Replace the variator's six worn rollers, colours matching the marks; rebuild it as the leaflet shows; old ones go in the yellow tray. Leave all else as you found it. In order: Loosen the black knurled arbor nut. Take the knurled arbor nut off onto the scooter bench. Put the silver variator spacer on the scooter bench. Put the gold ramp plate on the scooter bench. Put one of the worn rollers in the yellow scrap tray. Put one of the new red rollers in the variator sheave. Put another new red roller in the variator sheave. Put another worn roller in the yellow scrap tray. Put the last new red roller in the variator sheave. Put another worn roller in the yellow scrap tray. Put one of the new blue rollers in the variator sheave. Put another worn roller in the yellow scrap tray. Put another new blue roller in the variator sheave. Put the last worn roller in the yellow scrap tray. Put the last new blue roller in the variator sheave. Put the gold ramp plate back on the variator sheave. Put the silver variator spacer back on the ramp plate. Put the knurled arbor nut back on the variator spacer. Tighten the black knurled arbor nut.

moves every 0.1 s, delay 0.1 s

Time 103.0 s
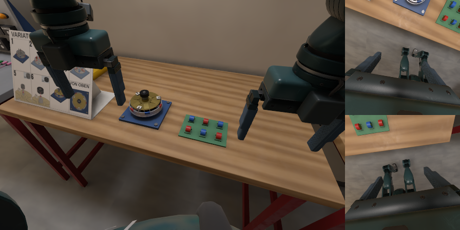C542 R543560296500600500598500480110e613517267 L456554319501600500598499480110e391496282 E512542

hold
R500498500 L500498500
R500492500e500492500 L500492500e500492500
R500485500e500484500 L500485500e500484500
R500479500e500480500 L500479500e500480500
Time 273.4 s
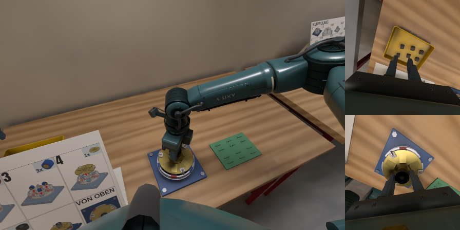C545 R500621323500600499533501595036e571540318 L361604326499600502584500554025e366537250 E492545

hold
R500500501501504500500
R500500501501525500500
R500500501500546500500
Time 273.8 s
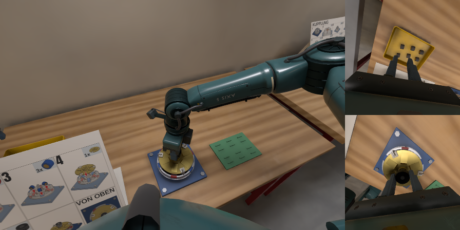C545 R500621323499600500544501590035e571540318 L361604326499600502584500554025e366537250 E492545

R500500501500555499500e501498500
R500500501500557499500
R500500501500558499500
R500500501500558500500
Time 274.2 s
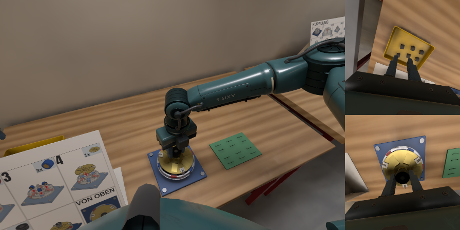C545 R500621323500600499597501525035e571541318 L361604326499600502584500554025e366537250 E492545

R500500501500557500500e499501500
R500500501500557499500
R500500501500557499500
R500500501500557499500
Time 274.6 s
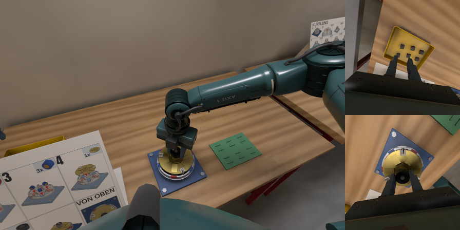C545 R500622323499600500587500450035e571542318 L361604326499600502584500554025e366537250 E492545

R500500501500557499500e498500501
R500500501500557499500
R500500501499557499500
R500500501499557500500
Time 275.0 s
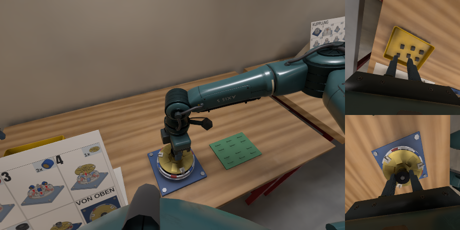C545 R500621323500600500517500402035e571542318 L361604326499600502584500554025e366537250 E492545

R500499501500557500500e500500500
R499499501500558500500
R499499501500558500500
R500499501500557500500
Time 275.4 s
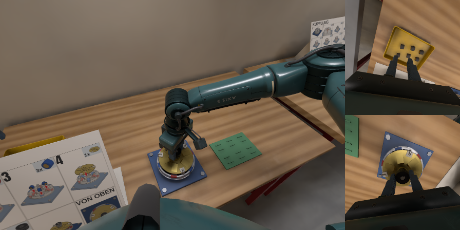C545 R500621323500600500435500424035e572543318 L361604326499600502584500554025e366537250 E492545

R500499501499557500500
R500499501499557500500e499501500
R500499501500557500500
R500499501500557500500
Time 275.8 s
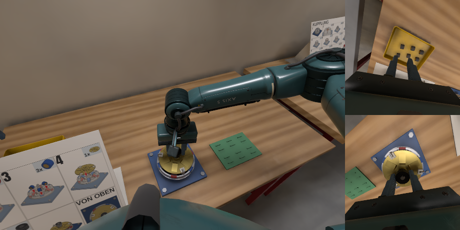C545 R500621323499600500401499512035e572545318 L361604326499600502584500554025e366537250 E492545

R500499501500558499500
R500499501500558499500e500501500
R500499501500557499500
R500499501500553499500
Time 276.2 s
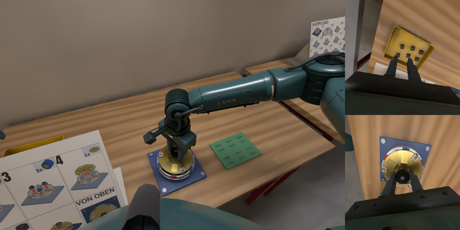C545 R500622323499600500447500585035e573547317 L361604326499600502584500554025e366537250 E492545

R500499501500533500500
hold
hold
R500499501499500500500
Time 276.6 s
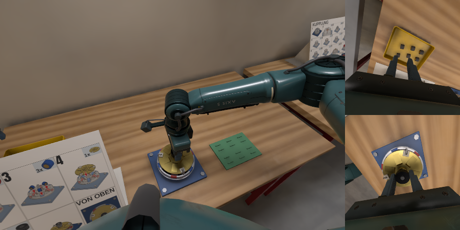C545 R500622323499600500474500596035e573548317 L361604326499600502584500554025e366537250 E492545

hold
hold
R500499501500499500510
R500499501500499500508
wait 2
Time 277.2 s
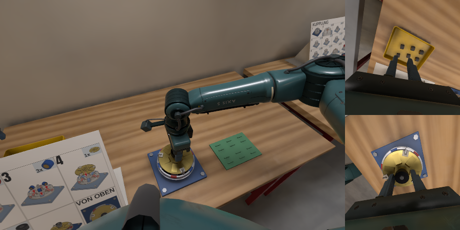C545 R500622324499600500473500596043e573548317 L361604326499600502584500554025e366537250 E492545

R500500500500496500500
R500500500500477500500
R500500500500456500500
R500501499500447500500e498494501
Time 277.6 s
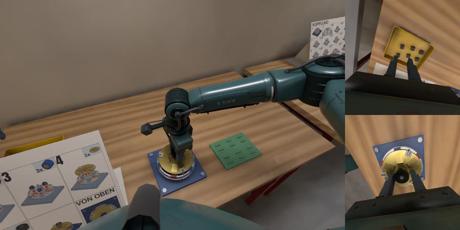C545 R500621324499600500442500581043e573547317 L361604326499600502584500554025e366537250 E492545

R500501499500445500500
R500500500500445500500
R500499500500445500500
R500499500500445500500
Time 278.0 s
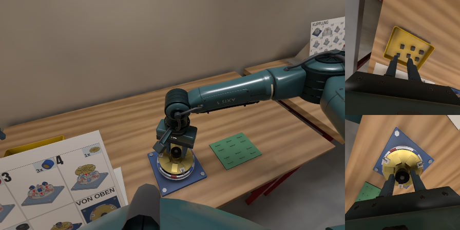C545 R500622323500600500400500510043e572545318 L361604326499600502584500554025e366537250 E492545

R500500500500445500500
R500500500500445501500e500496500
R500500500500445501500
R500500500500445500500
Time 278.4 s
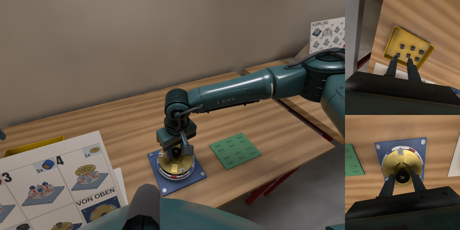C545 R500622323499600500427499432043e572544318 L361605326499600502584500554025e366537250 E492545

R500501500500446500500
R500500500500446500500
R500500500500445501500
R500500500500445501500e498494501
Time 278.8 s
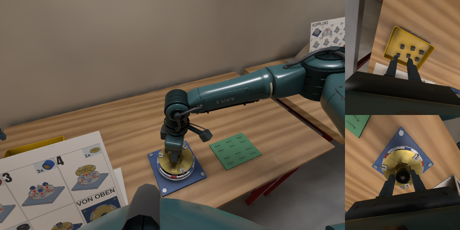C545 R500622323500600500491500400043e572544318 L361605326499600502584500554025e366537250 E492545

R500500500500445500500
R500499500500445500500
R500499500500449500460
R500500500500469500460
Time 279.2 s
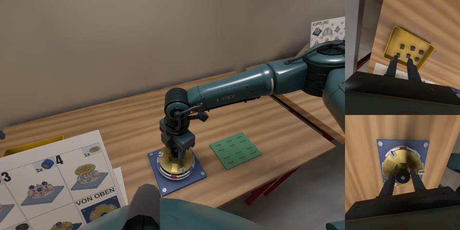C545 R500621323500600500568500427043e571541318 L361604326499600502584500554025e366537250 E492545

R500500500500489500460
R500500501500498501464
R500500501500504501500
R500500501500523500500
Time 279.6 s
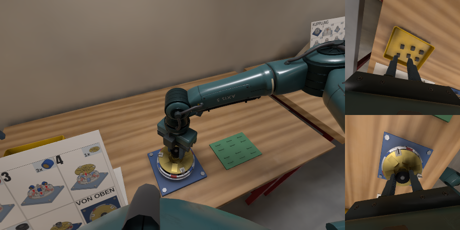C545 R500621323500600499579500439035e571541318 L361604326499600502584500554025e366537250 E492545

R500500501500542500500
R500500501500550499500e501501500
R500500501500551499500
R500500501500551499500
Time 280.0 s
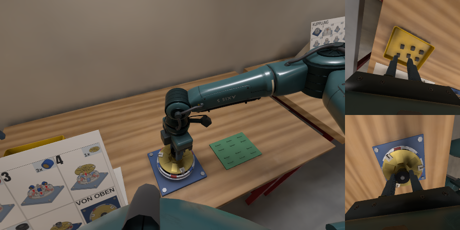C545 R500621323500600500521500402035e572542318 L361604326499600502584500554025e366537250 E492545

R500500501500551500500e500500500
R500500501500552500500
R500500501500552500500
R500500501500552500500
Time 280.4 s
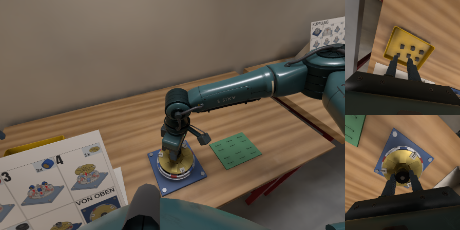C545 R500621323499600500454500411035e572543318 L361604326499600502584500554025e366537250 E492545

R500500501500552500500
R500500501500551500500e500500500
R500500501499551499500
R500500501499551499500
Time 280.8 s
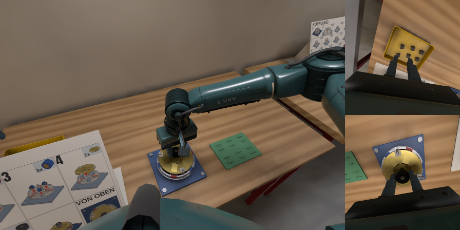C545 R500622323499600500405499470035e572544318 L361604326499600502584500554025e366537250 E492545

R500500501500550500500
R500500501500541500500
R500500501500532499500
R500500501500529499500e500500500
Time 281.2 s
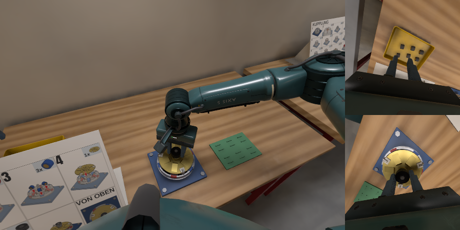C545 R500622324500600499408500540035e573546317 L361604326499600502584500554025e366537250 E492545

R499500500500526500500
R499500499500521500500
R499500499500516500500
R499500500500515500500
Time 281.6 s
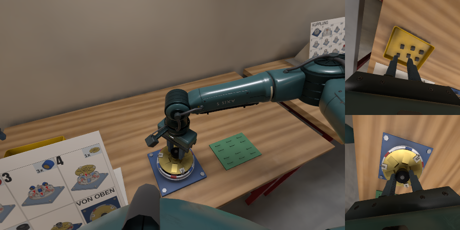C545 R500622323500600500425500566034e573547317 L361605326499600502584500554025e366537250 E492545

R499500500500514500500
R499500500500510500500
hold
hold
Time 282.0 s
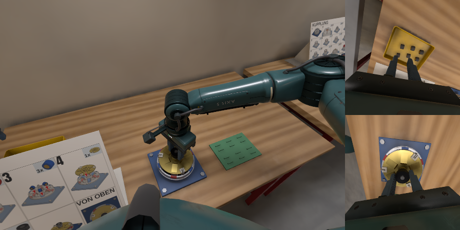C545 R500622323500600500433500574034e573548317 L361605326499600502584500554025e366537250 E492545

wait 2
R500500501500507500500
R500500501500510500500e501498500
R500500501500508500500
hold
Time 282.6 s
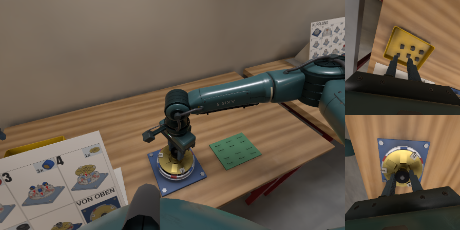C545 R500622323500600500439500579035e573547317 L361605326499600502584500554025e366537250 E492545

hold
hold
hold
R499500500500502500515
hold
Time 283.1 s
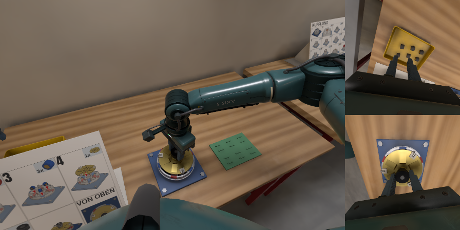C545 R500622323500600500440500580035e573547317 L361605326499600502584500554025e366537250 E492545

hold
hold
R500496500
R500490500
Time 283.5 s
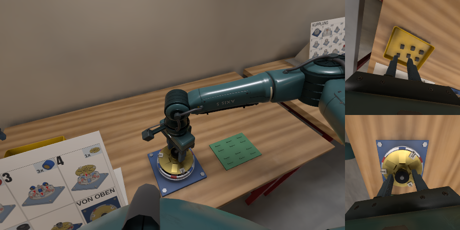C545 R500622323500600500441500581050e573547317 L361605326499600502584500554025e366537250 E492545

R501480500500499500500
R503470500500497500500
R509467499500490500500
R519473498500481500500
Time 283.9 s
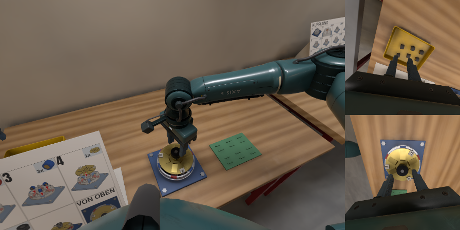C545 R502610323500600500435500576050e576541317 L361605326499600502584500554025e366537250 E492545

R526480498500474500500
R529486497500470500500
R531490497500469500500
R532492497500468500500
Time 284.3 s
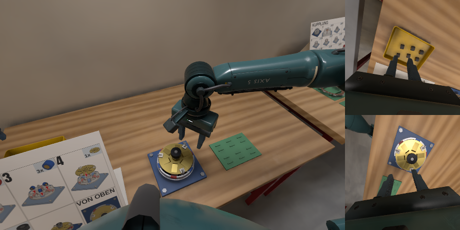C545 R512603322499600500412499547050e585538313 L361605326499600502584500554025e366537250 E492545

R531491497500467500500
R531490497500468500500
R530491497500469499500e525493481
R529492497500470499500
